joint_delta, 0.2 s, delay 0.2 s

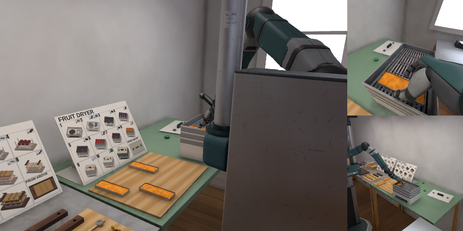R joints -54 55 92 -11 51, 435 570 176, -21 51 -83, 96 26 -8, 33, tips 15 14 124, 15 79 125, 6 44 74. Torso joints 832. Base. Camera -573 -111 548, 73 63 -26, 66 -75 2

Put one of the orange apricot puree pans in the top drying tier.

R501513494493500499t500500500i500500500m500500500 B500500500
